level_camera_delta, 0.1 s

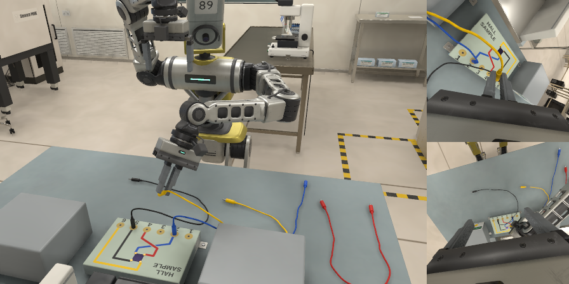R -128 255 948, 0 100 0, 97 0 -24, 110. L -135 510 721, -38 83 -40, -84 -50 -22, 11. Base. Camera 684, -1 46 89, 100 2 0

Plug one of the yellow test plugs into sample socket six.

R500500500 L438500506469512485490 B500500500
